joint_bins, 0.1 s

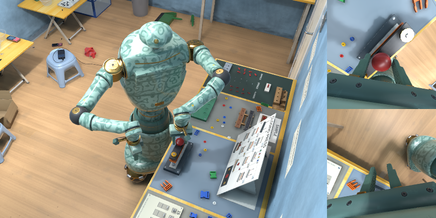R joints 83 54 -72 108 119 -118 2, 492 -267 118, 0 0 -100, -100 -1 0, 27. L joints 112 4 -106 80 130 -92 85, 512 -26 143, 0 0 -100, -28 -96 0, 52. Torso joints 245. Base. Camera 1426 -498 1479, -63 26 -73, 38 93 1

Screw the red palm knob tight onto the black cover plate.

128 128 128 128 128 128 128 63 134 126 120 128 133 136 165 120 128 128 128 128
